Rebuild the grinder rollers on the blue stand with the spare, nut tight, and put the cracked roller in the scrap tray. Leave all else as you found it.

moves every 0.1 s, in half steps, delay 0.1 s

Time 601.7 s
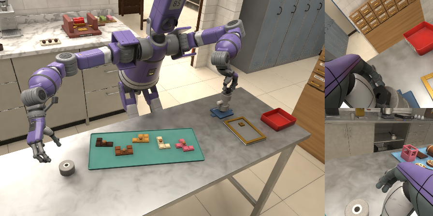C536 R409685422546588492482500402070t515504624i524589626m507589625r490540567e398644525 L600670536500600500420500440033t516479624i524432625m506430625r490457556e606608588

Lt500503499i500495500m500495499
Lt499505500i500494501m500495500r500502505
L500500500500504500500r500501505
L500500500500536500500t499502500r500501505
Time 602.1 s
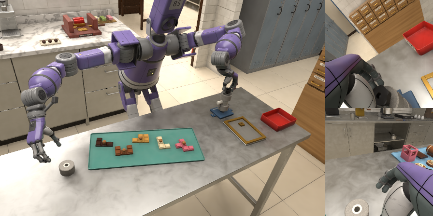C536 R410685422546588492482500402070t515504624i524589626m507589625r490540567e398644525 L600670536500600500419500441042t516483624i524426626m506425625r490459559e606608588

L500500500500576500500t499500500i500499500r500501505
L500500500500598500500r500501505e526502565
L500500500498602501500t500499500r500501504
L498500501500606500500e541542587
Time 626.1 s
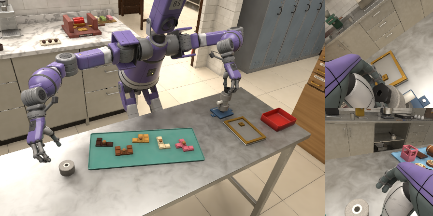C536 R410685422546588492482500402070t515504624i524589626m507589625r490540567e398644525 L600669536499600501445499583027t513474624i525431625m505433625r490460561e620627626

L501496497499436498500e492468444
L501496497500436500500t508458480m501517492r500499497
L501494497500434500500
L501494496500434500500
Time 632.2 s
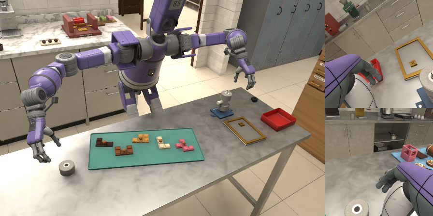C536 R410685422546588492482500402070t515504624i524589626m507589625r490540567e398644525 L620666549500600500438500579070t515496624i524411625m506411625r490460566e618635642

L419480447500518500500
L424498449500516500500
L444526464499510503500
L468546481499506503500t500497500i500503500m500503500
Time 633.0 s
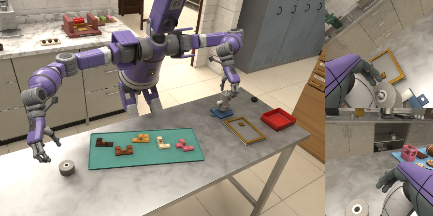C536 R410685422546588492482500402070t515504624i524589626m507589625r490540567e398644525 L600676536500600500450500586060t515491624i524417625m506416625r490460566e621631626

L501514502t500496500i500505500m500505500
Lt500496500i500505500m500505500
Lt500496500i499500500m500505500
Lt500492500i499504500m500503500r500500499
Lt502474495i499512498m500511497r500500497
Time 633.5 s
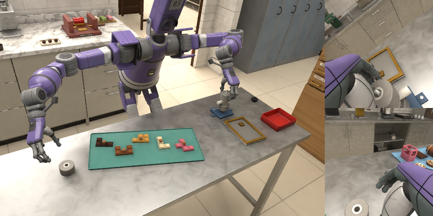C536 R409685422546588492482500402070t515504624i524589626m507589625r490540567e398644525 L600678536500600500450500586053t515488625i524419625m506421625r490460566e621631626

Lt504459488i499521496m499519494
Lt504456486i498523495m499521493r500500497
Lt504455484i498526494m499524492r500500497
L500498500
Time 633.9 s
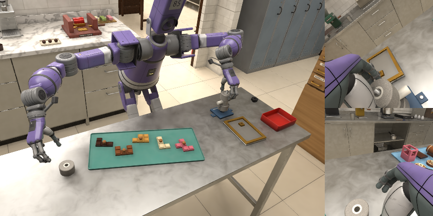C536 R409685422546588492482500402070t515504624i524589626m507589625r490540567e398644525 L600678536500600500450500586049t515485624i524420625m505421625r490460563e621632626

L500482500r500500497
L499462498r500500497
L499440498
L500426500r500499498
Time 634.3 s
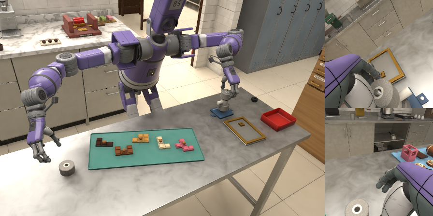C536 R410685422546588492482500402070t515504624i524589626m507589625r490540567e398644525 L600672536499600500450499586049t515485624i524421625m505422625r490460559e620629625

L506426504
L516434510
L537460524r500499498
L559486538
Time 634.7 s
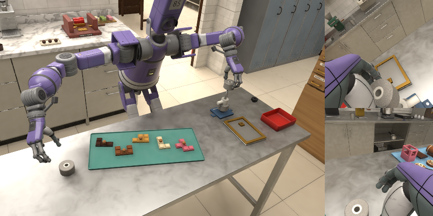C536 R409685422546588492482500402070t515504624i524589626m507589625r490540567e398644525 L602658537500600500450500587049t515485624i524421625m505422625r490459558e620627628

L575508549
L582526557r500499499
L579548554
L573566548
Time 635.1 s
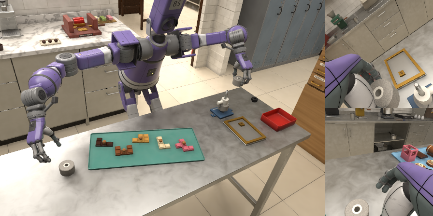C536 R410685422546588492482500402070t515504624i524589626m507589625r490540567e398644525 L619661548499600500450500586049t515485624i524421625m505422625r490458556e618636643

L567576543
L562580543
L560580541
L557580540
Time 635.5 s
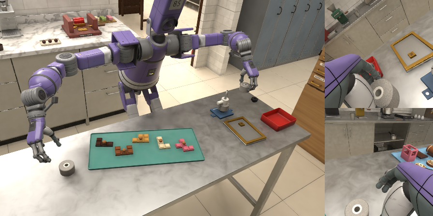C536 R410685422546588492482500402070t515504624i524589626m507589625r490540567e398644525 L632676557499600500450499586049t515485624i524421625m505422625r490457555e615641652

L546576531
L532568521
L516560511
L503550503
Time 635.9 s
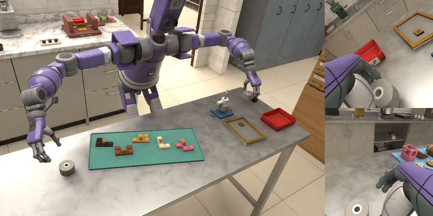C536 R410685422546588492482500402070t515504624i524589626m507589625r490540567e398644525 L642693563499600500450499586049t515485624i524421625m505422625r490457555e612644657

L500536500
L499522498t502465490i498520496m501517495
L500510500t500488499i499507500m500506499
L500502500t500501500i500499500m499500500
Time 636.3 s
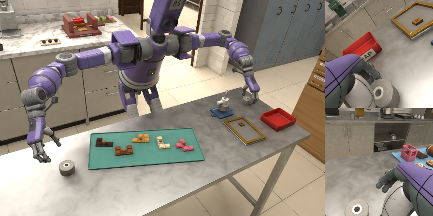C536 R410685422546588492482500402070t515504624i524589626m507589625r490540567e398644525 L643701564499600500450500586049t515485624i524421625m506422625r490457555e612645657

Lt500501500m499499500
Lt500501500i500498500m500498500
Lt500501500i500498500m500498500
Lt500505500i500494500m500494500r500501502
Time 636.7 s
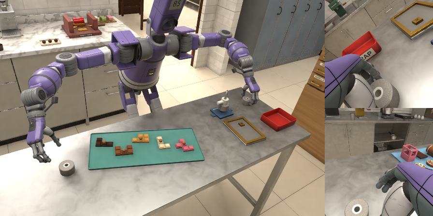C536 R409685422546588492482500402070t515504624i524589626m507589625r490540567e398644525 L643702564500600500450500586055t515489624i524418625m505419625r490457555e612645657

Lt500507500i500493500m500493500r500501505
Lt500504500i500495500m501495500r500501505
Lt500501500i499500500m501499500r500501505
Lt500498500i499503500m501501500r500501505
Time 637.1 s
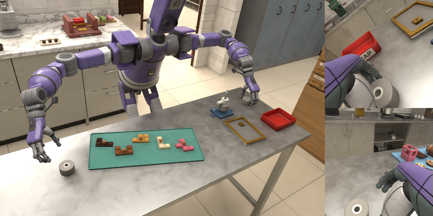C536 R409685422546588492482500402070t515504624i524589626m507589625r490540567e398644525 L643702564500600500450500586066t515494625i524412625m506413625r490458560e612645657

Lr500501505
Li500501500m500501500
hold
Lt500499500r500500501
L500498500t500498500i500503500m500503500
L500484500t500496500i500505500m500505500
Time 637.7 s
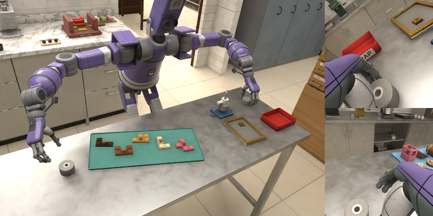C536 R409685422546588492482500402070t515504624i524589626m507589625r490540567e398644525 L643702564500600500450500586063t515492625i523415625m506414625r490460566e612645657

L497466499t500496500
L492446494t500499500i501500500m500501500
L481430487t501489499i500505499m500505499r500500499
L460428473t501478497i499511499m500511498r500500497
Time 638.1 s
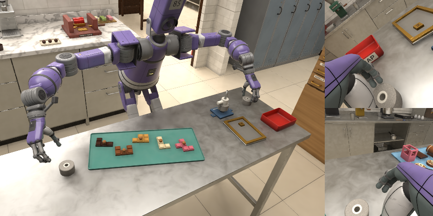C536 R410685422546588492482500402070t515504624i524589626m507589625r490540567e398644525 L642693563500600500450500586055t515489625i524418625m506419625r490460566e613644657

L443430462t502470494i499516498m500515497
L438432457t499507501i500497501m500497501r500500501
L435430456t499517502m500491502
Re498500501 L435432456e519470449
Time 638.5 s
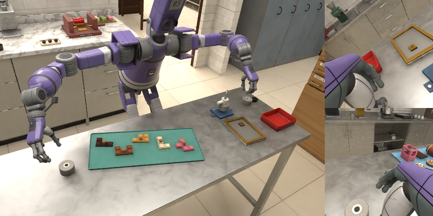C536 R409685422546588492482500402070t515504624i524589626m507589625r490540567e398644525 L629677555500600500450500586031t516473623i523427625m506427624r490460564e616641649

L433436457
L429442452
L424458449
L424476449500498500500
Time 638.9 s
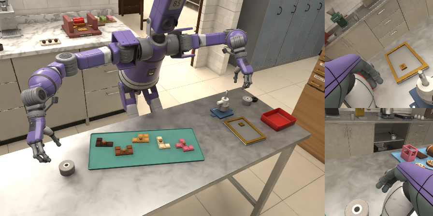C536 R409685422546588491482500402070t515504624i524589626m507589625r490540567e398644525 L614664545500600500450500586052t515487624i524420626m506420625r490460566e620633636

L433498455e504468436
L446524465
L470548480
L487570492
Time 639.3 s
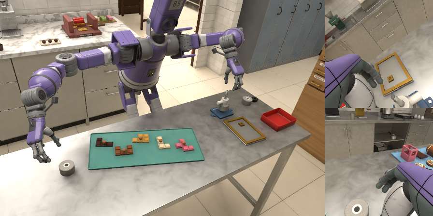C536 R409685422546588492482500402070t515504624i524589626m507589625r490540567e398644525 L602664537500600500449500586052t515487624i524420626m506420625r490460566e620629626

L497580499t500497500i500503500m500503500
L501574502t500494500i500505500m500505500
L500556500i500505500m500505500
L500538500t500495500i500506500m500505500
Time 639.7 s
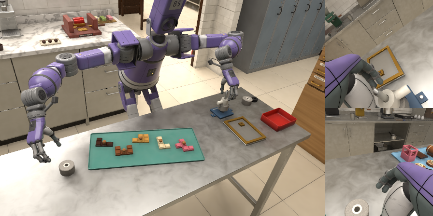C536 R410685422546588492482500402070t515504624i524589626m507589625r490540567e398644525 L600681536500600500449500586045t515484624i524424626m506423625r490460566e621635625

L500526500t500496500i500506500m500505500
L500514500i500506500m500505500
Lt500497500i500507500m500505500
Lt500496500i500504500m500505500
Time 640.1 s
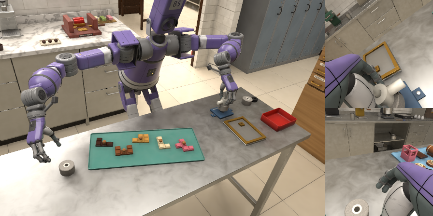C536 R409685422546588492482500402070t515504624i524589626m507589625r490540567e398644525 L600686536500600500449500586036t515480624i524430626m506428625r490460566e621637625

Lt500501500i500501499m500505500
Lt501493499i499507498m500503499
Lt502476494i498515496m500511496r500500498
Lt504461485i497523493m499518492r500500497
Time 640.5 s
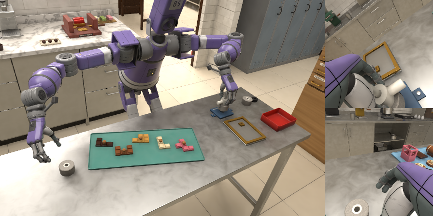C536 R409685422546588492482500402070t515504624i524589626m507589625r490540567e398644525 L600686536500600500449500586032t515479624i524432626m506432626r490460566e621637625

Lt505457481i497525491m499520490
R502502499 L500496500t505457481i497526490m499521490r500500497
R514510498 L500482500t504464486i497523492m500517492r500500497
R528522495 L500462500t503470490i497520494m500515495e498484501
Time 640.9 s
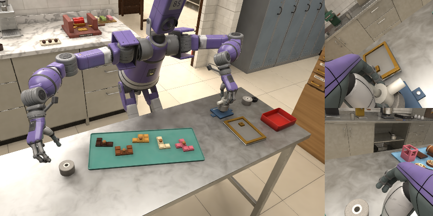C536 R410685422546588492482500402070t515504624i524589626m507589625r490540567e398644525 L600686536500600500449500586029t515476624i524432626m506433625r490460563e621637625

R541536491 L500442500m500515494r500500497e496472501
R549546488t500503500i500498500m500497500 L500428500
R537552492t500506500i500496500m500495500 L500422500t504469489m499515494r500499497
R522552495i500495500 L501420502
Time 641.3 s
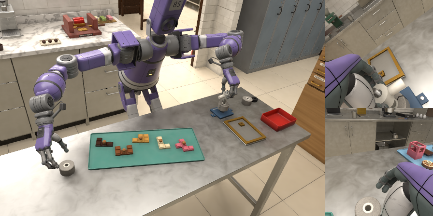C536 R419693420546588492482500402068t515506624i524588626m507588625r490540567e399647522 L600673536500600500449500586029t515477624i525433626m507433625r490459559e621631625

R508542499t500505500i500495500m500495500 L506430506r500499498
R500528500t500505500i500495500m500495500 L519444513r500499499
R500514500i500495500m500495500 L544466530t504464487i496522493m499517493
Rt500504500i500499500m500495500 L566494546t504469489i497520494m499514494r499499499
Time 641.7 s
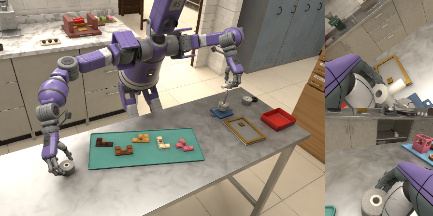C536 R420701420546588492482500402057t515511624i524583626m507582625r490540567e400648522 L602660537500600500449500586029t515477624i525433626m506433625r490458557e620628626

R501500502t500507500i500497500r500500499 L576524553e493532574
Rt501524496i499489499m499489497r500500497 L576548551t504467488i497521493m500515494
Rt503540489i498480497m499481494 L562574543t505462485i496523491m500517492
Rt504544486i498477496m499478493r500500497 L547594533t505459482i496525490m500519491
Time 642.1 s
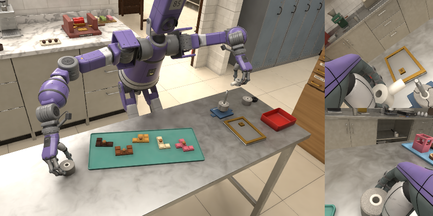C536 R421702420546588492482500402051t515515624i524581626m506580625r490540565e400647522 L619665549500600500449500586029t515477624i524433626m506433625r489457556e618637644

Rt504545485i498475495m499477493r500500497 L538600525t505457481i497526490m500520491
Rt504545484r500500497 L533598523t505460483i497524491m500517492
Rm500477493r500500497 L525592519t505457480i496526490m499519491
Rr500500497 L517580513
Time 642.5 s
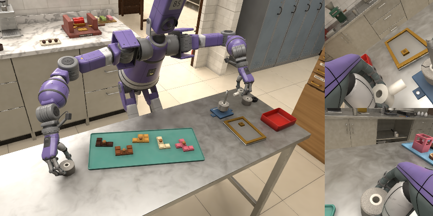C536 R421702420546588492482500402049t515515624i524580626m505579625r490540561e400647522 L627687554500600500449499586029t515477624i524433626m507434625r489457556e615643651

L508566506t506457481
Rr500501497 L503554503t505463486i497522492m500516493r500499499
L500538500t504469489i498520494m500513495
L500522500t502476493i499515496m500510497
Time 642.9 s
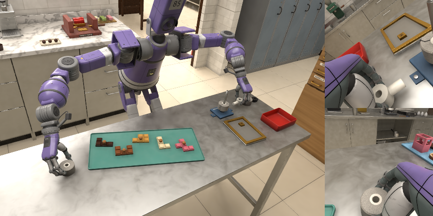C536 R421702420546588492482500402049t515516625i524580626m507579625r490541558e400647521 L629700556500600500449500586029t515477624i523433626m506434625r489457556e615644652

Rr500501499 L500510500t500491499i500505499m500504499r500501501
L500504500t499500500i499500500m499500500r500501501
Lt500501500i499499500m499499500
Rr500501499 Lt500501499i499498499m500498499
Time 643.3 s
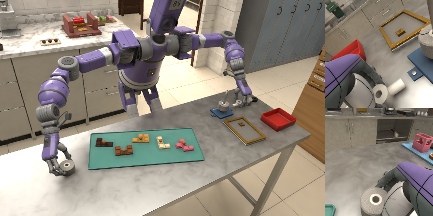C536 R421702420546588492482500402049t515516625i524580626m507579625r490542556e400647521 L629703555500600500449500586032t515479625i524432626m506433625r489457556e615644651

Lt500501499i500498499m500498499
Lt500504500i500494500m500494500r500501501
Lt500506500i500492500m500491500r500501505
Lt500503501i500494500m501493501
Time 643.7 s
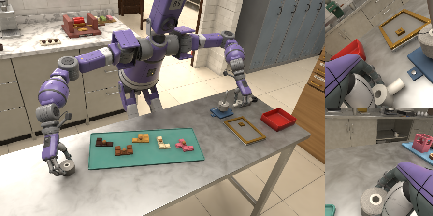C536 R421702420546588492482500402049t515516625i524580626m507579625r490543556e400647521 L629703556500600500449500586037t515481624i523429626m506430625r489458556e615644651

Lm501497500r501501505
Lt500498500r501501505
Li500501500r501501505
hold
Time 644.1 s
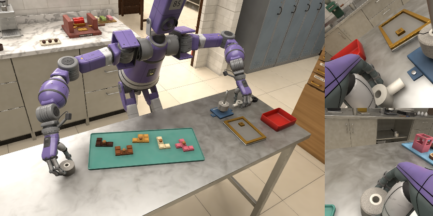C536 R421702420546588492482500402049t515516625i524580626m507579625r490543556e400647521 L629703556500600500449500586046t515484625i523423626m506423625r490459562e615644651

hold
R500484500 L500484500t500506500i500494500m500494500
R500464500 L500466500t500512500i500488500m500489500
R505442503 L495444497498500501500t500512500i500488500m500488500
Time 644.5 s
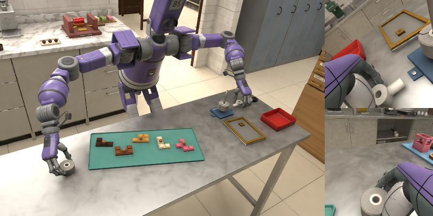C536 R421701420546588492482500402049t515516625i524580626m507579625r490543556e400647522 L629702555500600500449500586046t515484624i523423626m506422625r490460566e615644652

R514432510500498500500 L490428495497498503500
R533438525500492500500 L481418487491494511500
R554450537499484498500 L470414478485490520500
R568458547499480498500 L462412475484486522500
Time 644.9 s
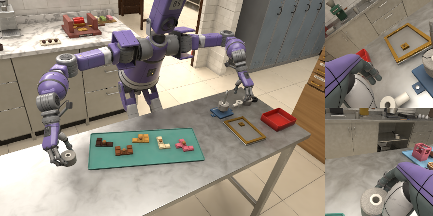C536 R426687424546589494486500401049t515516625i524580626m507579625r490543556e397644526 L625685553494600495446501584069t515495624i523411626m506411625r490460566e615642652

R577458555500478500500 L459412471482486523500
R580458558500478500500 L453420467482486523500
R577458555502478499500 L446434465483486525500
R577458555502478499500e499496503 L438458459483486525500e507480477
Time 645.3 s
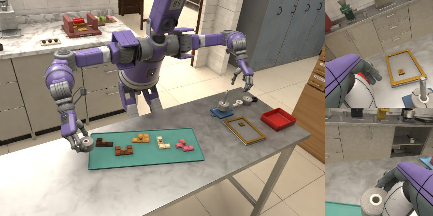C536 R440679434546589500500500400049t515516625i524580626m507579625r490543556e394642530 L617668547480597483438502579069t515495624i523411626m506411625r490460566e616640648

R579458554501478497500e499500503 L438486457483488520500
R579458554499478498500 L449512466486490515500
R579458556500478500500 L463540476491494511500
R581456555500478500500t506545483i497475494 L481564487496496506500
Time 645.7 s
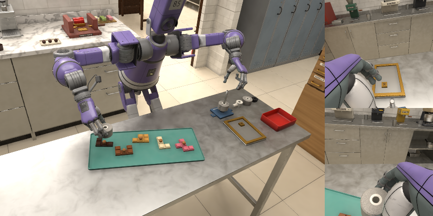C536 R457670446546588507516500401049t515516625i524580626m507579625r490543556e393641531 L603664538469590469431500572069t515495624i523411626m506411625r490460566e618637644

R581458555502478499500 L494580496
R581464555502478499500 L500588500
R583470559501478497500 L501588502t500496500i500501500m500503500
R583480559499478498500 L501572502t500494500i500504500m500505500
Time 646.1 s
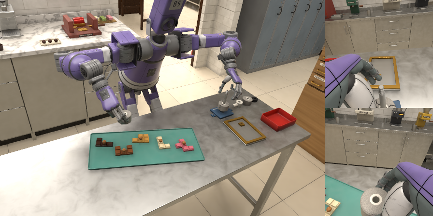C536 R475662459544589515532500405049t516516624i524580625m507579625r490543556e396641527 L601680536467588467430500571069t515495624i523411626m506411625r490460566e618641643

R585488560500478500500 L500556500t500494500m500505500
R587496560502478499500e527498466 L500538500t500495500i500504500m500505500
R586498558502480499500e529496465 L500526500t500495500i500504500m500505500
R587498560500480500500e536498461 L500514500i500504500m500505500
